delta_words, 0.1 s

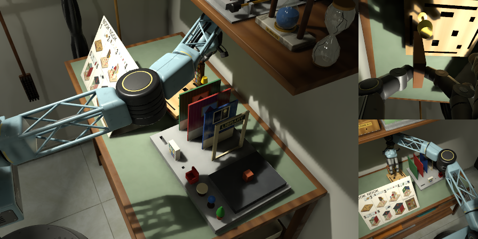R 80 813 1121, -23 95 23, -80 -5 -60, 12, tips 0 -19 175, 30 95 177, 0 17 178, -30 96 176. Base. Camera 973, 0 71 70, 100 0 0

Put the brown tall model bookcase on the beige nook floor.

R right 1 down 5 tipnear 1 close 12t500514494i500500500m500478490r500500500 B500500500
